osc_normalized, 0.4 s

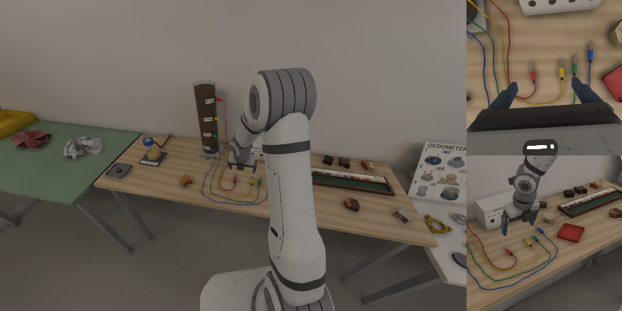R 595 18 123, 32 -11 -94, -31 -95 0, 105. Camera 5 139 755, 73 -10 -67, -13 -99 0

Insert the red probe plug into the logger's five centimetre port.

[0.107, 0.158, -0.348, 0.021, 0.056, 0.061, 0.15]
